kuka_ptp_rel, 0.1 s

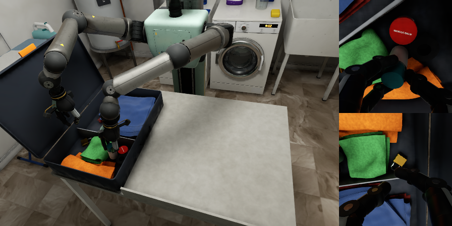R joints 125 26 -136 68 -79 36 -146, 640 -331 200, 0 -7 -100, -3 -100 7, 52, tips 0 -16 145, 23 8 146, 0 54 146, -23 49 146. L joints 104 -16 -122 43 -54 35 38, 664 -151 94, 11 -25 -96, 57 81 -15, 27, tips 0 21 144, 23 -5 145, 0 -24 147, -23 -6 146. Torso joints 649. Base. Camera 1099 368 853, -65 -30 -70, -32 94 -10

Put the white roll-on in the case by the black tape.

R: GRIP(52.2)
L: PTP_REL {A1 -0.37, A2 -0.06, A3 -0.05, A4 -0.08, A5 0.16, A6 -0.27, A7 0.01}
L: GRIP(13.0)
